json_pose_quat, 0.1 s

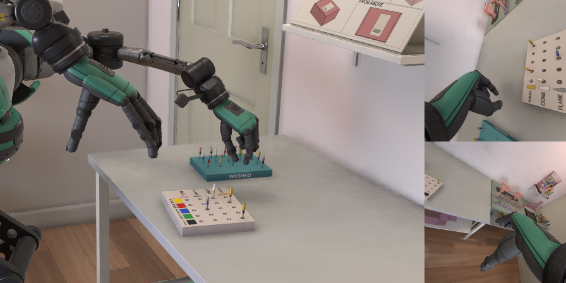R 370 -418 294, 0 0 -100, 100 0 0, 96, tips 15 -12 123, 21 106 124, 4 106 125, -13 107 122, -28 104 102. L 631 137 91, 15 14 -98, -80 59 -4, 5, tips 15 -32 124, 16 -61 125, 7 -44 74, -9 -41 66, -22 -40 59. Camera 438 -1421 614, 8 95 -30, 100 -7 4
{"right": {"position": [0.370, -0.418, 0.294], "rotation": [0.001, -0.707, -0.707, 0.000], "gripper": 0.096, "thumb": [0.015, -0.012, 0.123], "index": [0.021, 0.106, 0.124], "middle": [0.004, 0.106, 0.125], "ring": [-0.013, 0.107, 0.122], "little": [-0.028, 0.104, 0.102]}, "left": {"position": [0.631, 0.137, 0.091], "rotation": [0.099, -0.450, 0.887, 0.030], "gripper": 0.005, "thumb": [0.015, -0.032, 0.124], "index": [0.016, -0.061, 0.125], "middle": [0.007, -0.044, 0.074], "ring": [-0.009, -0.041, 0.066], "little": [-0.022, -0.040, 0.059]}}

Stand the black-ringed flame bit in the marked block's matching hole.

{"left": {"position": [0.656, 0.183, 0.091], "rotation": [0.096, -0.442, 0.891, 0.032], "thumb": [0.015, -0.032, 0.125], "ring": [-0.009, -0.041, 0.065]}}
